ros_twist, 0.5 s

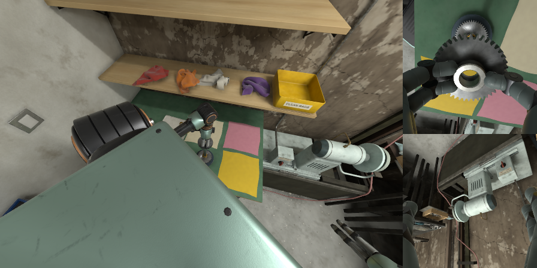R 419 -327 1162, 57 1 -82, 0 100 1, 126, tips 0 -75 146, 12 74 147, -12 74 147. L 361 315 1027, -2 -2 -100, 71 70 -2, 27, tips 0 23 130, 12 -21 131, -12 -21 131. Base. Head 49 57. Camera 99 52 1689, 36 40 -84, 75 -66 0

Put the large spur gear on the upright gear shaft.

right_twist: {linear: {x: 0.000, y: 0.000, z: 0.000}, angular: {x: 0.00, y: 0.00, z: 0.00}}
right_gripper: {position: 0.126}
right_thumb: {thumb_x: 0.000, thumb_y: 0.000, thumb_z: 0.000}
right_index: {index_x: 0.000, index_y: 0.000, index_z: 0.000}
right_middle: {middle_x: 0.000, middle_y: 0.000, middle_z: 0.000}
left_twist: {linear: {x: -0.001, y: 0.002, z: -0.035}, angular: {x: 0.01, y: -0.02, z: 0.00}}
left_gripper: {position: 0.012}
left_thumb: {thumb_x: 0.000, thumb_y: 0.000, thumb_z: 0.000}
left_index: {index_x: 0.000, index_y: 0.000, index_z: 0.000}
left_middle: {middle_x: 0.000, middle_y: 0.000, middle_z: 0.000}
cmd_vel: {linear: {x: 0.000, y: 0.000}, angular: {z: 0.000}}
head: {pan: 0.00, tilt: 0.00}
